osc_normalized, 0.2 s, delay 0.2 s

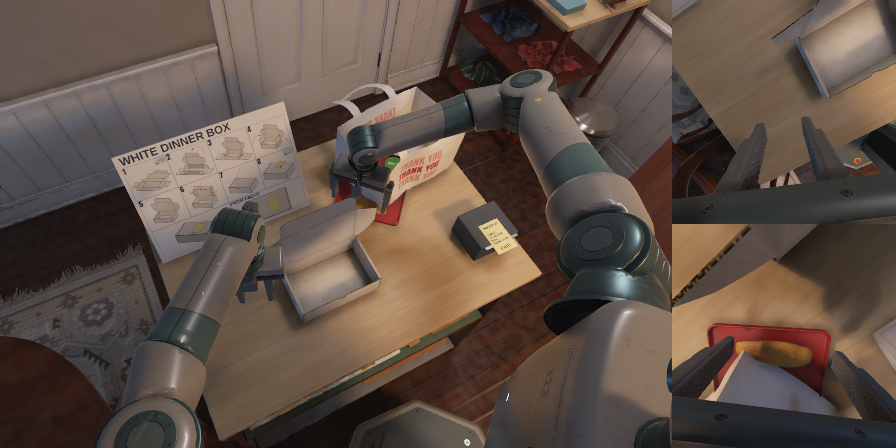R 489 -544 65, 0 -11 -99, 100 3 0, 127. L 581 -150 206, 0 0 -100, -89 -47 0, 46. Base. Camera 329 134 1106, 16 -48 -86, -93 -37 4

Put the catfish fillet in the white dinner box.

[-0.016, -0.056, -0.087, -0.081, -0.017, -0.003, -0.99, 0.000, 0.000, 0.000, 0.000, 0.000, 0.000, 0.28, 0.000, 0.000, 0.000]
